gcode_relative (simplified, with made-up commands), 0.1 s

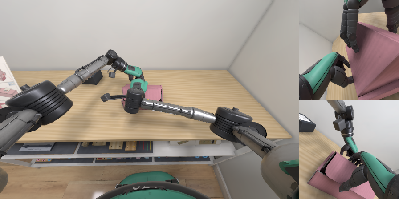R 506 28 113, 42 -3 -91, 90 -8 42, 83, tips 14 -6 125, 21 92 126, 4 92 125, -13 90 122, -27 88 109. L 627 21 73, 13 -16 -98, 8 99 -15, 17, tips 15 -24 125, 15 -69 126, 6 -43 74, -10 -40 66, -22 -39 60. Base. Head -4 43. Camera 118 -6 485, 67 -6 -74, -8 -100 1

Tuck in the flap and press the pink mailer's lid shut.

T1 G91 G1 X5.5 Y-0.8 Z0.5 A-0.1 B-1.0 C0.1 S66.5
T1 M100 (ring) 0.0 -1.3 -0.1
T2 G91 G1 X0.0 Y0.0 Z0.0 A0.0 B0.0 C0.0 S15.0
T2 M100 (thumb) 0.2 0.1 -0.9
